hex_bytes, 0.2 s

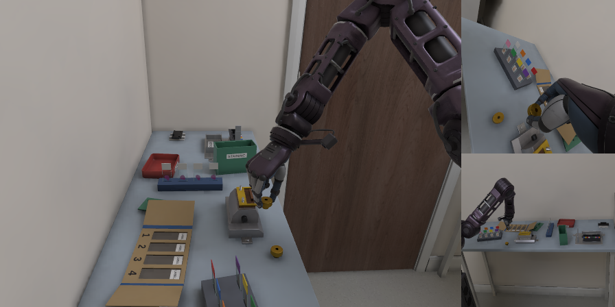R 81 350 553, 0 100 1, -78 0 -63, 11, tips 13 23 104, 12 55 105, 6 38 52, -8 35 47, -18 35 43. Base. Camera 476, 1 41 91, 100 -3 0

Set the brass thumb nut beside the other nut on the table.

9FF86488980D80F875FFF800800800800800800800800800800800800800800800800800800
